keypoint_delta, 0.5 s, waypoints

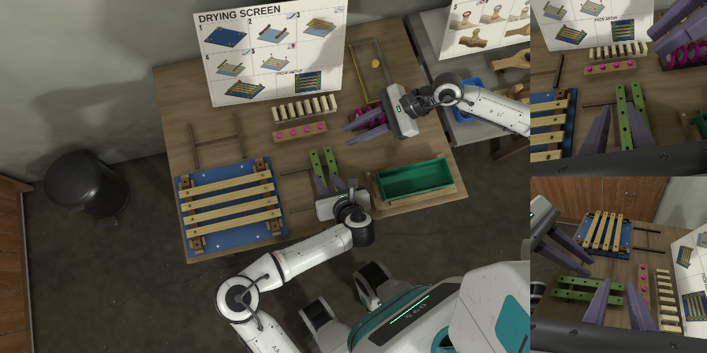R 221 947 358, -71 68 -16, -23 0 97, 30. L 160 1016 255, -16 75 64, 97 0 24, 31. Base. Camera 1921, -1 97 25, 100 1 0

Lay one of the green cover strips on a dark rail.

R507499504 L504502503502500500502500500 B499500500
